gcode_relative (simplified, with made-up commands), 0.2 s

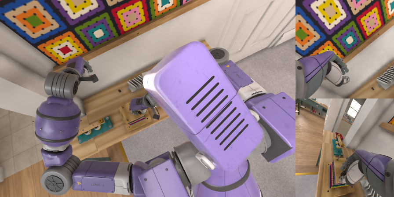R 369 196 137, -4 11 -99, 52 85 8, 19, tips 15 28 125, 25 62 126, 6 63 125, -10 42 58. L 528 297 399, 17 0 -98, -98 9 -17, 11, tips 14 -34 124, 23 -60 125, 7 -60 125, -10 -40 66. Base. Camera 108 123 926, 37 0 -93, -40 -90 -16

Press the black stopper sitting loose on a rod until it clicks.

T1 G91 G1 X0.0 Y0.0 Z0.0 A0.0 B0.0 C0.0 S22.3
T1 M100 (thumb) 0.1 1.4 -0.5
T1 M100 (index) -0.4 -1.0 -0.1
T1 M100 (ring) 0.0 -0.8 3.1
T2 G91 G1 X0.0 Y0.0 Z0.0 A0.0 B0.0 C0.0 S11.1
